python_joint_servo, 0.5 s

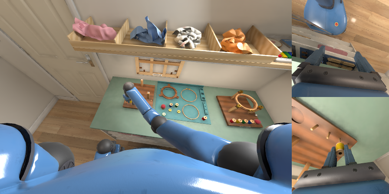R joints -37 33 66 0 -89 1, 549 139 927, 14 11 -98, -59 81 0, 26. L joints -2 -46 136 0 -90 3, 161 212 877, 0 0 -100, 0 100 0, 94. Torso joints 752. Base. Camera 100 0 1665, 55 0 -84, 0 -100 0
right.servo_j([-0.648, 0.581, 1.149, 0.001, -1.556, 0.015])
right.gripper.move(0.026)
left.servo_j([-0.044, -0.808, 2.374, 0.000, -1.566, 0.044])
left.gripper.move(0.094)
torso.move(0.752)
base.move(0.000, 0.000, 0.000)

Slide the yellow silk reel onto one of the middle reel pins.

right.servo_j([-0.647, 0.579, 1.113, 0.001, -1.518, 0.015])
right.gripper.move(0.017)
